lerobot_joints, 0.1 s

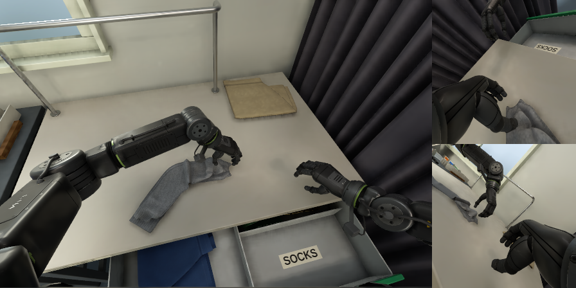R joints 20 90 -67 127 -84 -14 146, 385 -251 875, 37 30 -88, 69 55 47, 34, tips 13 16 104, 17 63 106, 3 63 105, -10 63 102, -23 64 92. L joints 55 23 -73 92 70 -63 -23, 468 -31 841, -1 8 -100, -12 99 8, 45, tips 13 -10 104, 17 -68 105, 4 -68 105, -11 -68 102, -23 -70 92. Torso joints 729. Base. Head 0 53. Camera 127 -2 1391, 60 0 -80, 0 -100 0
{"right_j1.pos": 19.8, "right_j2.pos": 90.3, "right_j3.pos": -67.0, "right_j4.pos": 127.3, "right_j5.pos": -83.7, "right_j6.pos": -14.0, "right_j7.pos": 145.6, "right_grip.pos": 43, "right_thumb_x.pos": 12.6, "right_thumb_y.pos": 15.6, "right_thumb_z.pos": 104.5, "right_index_x.pos": 17.5, "right_index_y.pos": 62.5, "right_index_z.pos": 105.5, "right_middle_x.pos": 3.3, "right_middle_y.pos": 62.8, "right_middle_z.pos": 105.1, "right_ring_x.pos": -10.2, "right_ring_y.pos": 62.9, "right_ring_z.pos": 102.2, "right_little_x.pos": -22.9, "right_little_y.pos": 64.1, "right_little_z.pos": 92.1, "left_j1.pos": 54.8, "left_j2.pos": 22.5, "left_j3.pos": -72.6, "left_j4.pos": 91.6, "left_j5.pos": 69.7, "left_j6.pos": -62.6, "left_j7.pos": -22.7, "left_grip.pos": 56, "left_thumb_x.pos": 12.8, "left_thumb_y.pos": -10.4, "left_thumb_z.pos": 104.2, "left_index_x.pos": 17.4, "left_index_y.pos": -68.2, "left_index_z.pos": 105.1, "left_middle_x.pos": 3.6, "left_middle_y.pos": -68.1, "left_middle_z.pos": 105.3, "left_ring_x.pos": -10.6, "left_ring_y.pos": -68.2, "left_ring_z.pos": 102.1, "left_little_x.pos": -22.8, "left_little_y.pos": -70.4, "left_little_z.pos": 91.9, "t1.pos": 729.2, "forward.pos": 0.0, "left.pos": 0.0, "turn_left.pos": 0.0, "pan.pos": -0.1, "tilt.pos": 52.8}

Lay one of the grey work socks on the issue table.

{"right_j1.pos": 19.8, "right_j2.pos": 90.3, "right_j3.pos": -67.0, "right_j4.pos": 127.3, "right_j5.pos": -83.6, "right_j6.pos": -14.0, "right_j7.pos": 145.5, "right_grip.pos": 43, "right_thumb_x.pos": 12.8, "right_thumb_y.pos": 15.8, "right_thumb_z.pos": 105.2, "right_index_x.pos": 17.4, "right_index_y.pos": 62.6, "right_index_z.pos": 105.5, "right_middle_x.pos": 3.3, "right_middle_y.pos": 62.5, "right_middle_z.pos": 105.8, "right_ring_x.pos": -10.2, "right_ring_y.pos": 63.0, "right_ring_z.pos": 102.2, "right_little_x.pos": -22.9, "right_little_y.pos": 64.0, "right_little_z.pos": 92.1, "left_j1.pos": 52.6, "left_j2.pos": 20.9, "left_j3.pos": -73.0, "left_j4.pos": 87.5, "left_j5.pos": 68.4, "left_j6.pos": -59.2, "left_j7.pos": -24.1, "left_grip.pos": 59, "left_thumb_x.pos": 12.8, "left_thumb_y.pos": -9.4, "left_thumb_z.pos": 104.2, "left_index_x.pos": 17.4, "left_index_y.pos": -68.3, "left_index_z.pos": 105.3, "left_middle_x.pos": 3.6, "left_middle_y.pos": -69.8, "left_middle_z.pos": 105.3, "left_ring_x.pos": -10.5, "left_ring_y.pos": -69.8, "left_ring_z.pos": 102.1, "left_little_x.pos": -22.8, "left_little_y.pos": -71.7, "left_little_z.pos": 91.9, "t1.pos": 729.2, "forward.pos": 0.0, "left.pos": 0.0, "turn_left.pos": 0.0, "pan.pos": 0.0, "tilt.pos": 52.8}
